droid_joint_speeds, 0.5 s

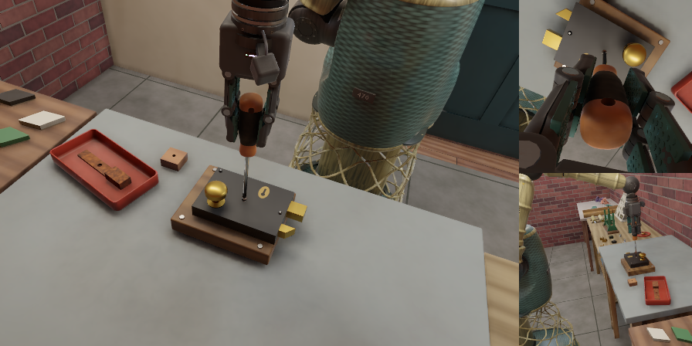R joints 161 -15 3 91 13 -68 163, 732 -56 216, 2 0 -100, 34 -94 1, 30. Torso joints 433. Camera 1107 143 540, -65 -30 -70, -49 87 8

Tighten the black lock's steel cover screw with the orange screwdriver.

[-0.02, 0.29, 0.30, -0.04, -0.41, -0.02, -0.97, 1.00, 0.000]
